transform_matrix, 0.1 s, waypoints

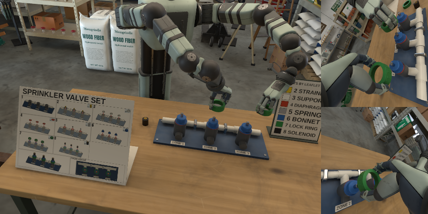R 552 34 194, 0 -1 -100, -23 97 -1, 54, tips 12 6 105, 20 73 105, 5 73 105, -8 35 49. L 634 195 199, 1 -1 -100, -36 93 -1, 54, tips 13 -6 105, 20 -73 105, 5 -72 105, -8 -35 51. Base. Camera 1171 -449 707, -76 30 -58, 33 94 4
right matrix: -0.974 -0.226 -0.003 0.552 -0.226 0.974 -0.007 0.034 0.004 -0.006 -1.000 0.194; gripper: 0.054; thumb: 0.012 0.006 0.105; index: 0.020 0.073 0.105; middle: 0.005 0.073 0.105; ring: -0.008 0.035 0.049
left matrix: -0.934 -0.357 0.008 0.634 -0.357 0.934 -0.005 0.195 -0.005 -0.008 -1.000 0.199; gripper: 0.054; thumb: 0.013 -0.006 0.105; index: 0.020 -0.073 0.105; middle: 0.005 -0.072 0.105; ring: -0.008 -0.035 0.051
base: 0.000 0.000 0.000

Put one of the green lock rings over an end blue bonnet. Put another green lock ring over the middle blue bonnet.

right matrix: -0.974 -0.226 -0.003 0.552 -0.226 0.974 -0.007 0.033 0.005 -0.006 -1.000 0.193; gripper: 0.038; thumb: 0.012 0.013 0.105; index: 0.020 0.070 0.105; middle: 0.005 0.069 0.105
left matrix: -0.934 -0.357 -0.003 0.634 -0.357 0.934 -0.006 0.195 0.005 -0.005 -1.000 0.200; gripper: 0.039; thumb: 0.013 -0.013 0.105; index: 0.020 -0.071 0.105; middle: 0.005 -0.068 0.104
base: 0.000 -0.001 0.000
